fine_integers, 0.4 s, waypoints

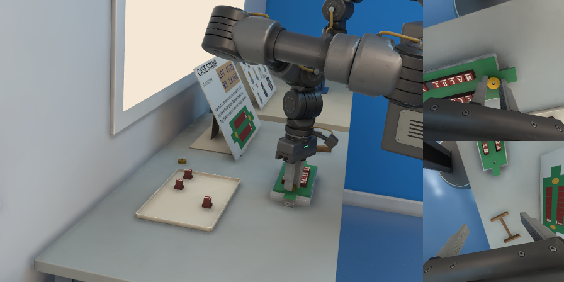R 439 -200 252, 0 0 -100, 93 37 0, 104. L 349 128 47, 0 0 -100, 10 100 0, 23. Camera -222 1287 561, 55 -77 -31, -80 -60 7
43922,-19990,25241,17562,26037,70,10441,34931,12834,4681,1565,31375,-2,2349

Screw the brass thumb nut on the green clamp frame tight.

43936,-19970,25243,17554,26036,71,10441,34806,12686,4667,4902,31062,-40,1950
